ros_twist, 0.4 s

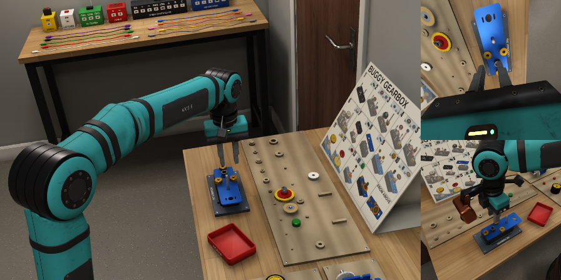R 681 -125 113, 0 0 -100, -49 87 0, 27. Camera -427 -597 928, 77 36 -53, 37 -93 -10

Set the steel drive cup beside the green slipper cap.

twist: {linear: {x: 0.007, y: 0.029, z: -0.099}, angular: {x: 0.00, y: 0.00, z: 0.00}}
gripper: {position: 0.027}
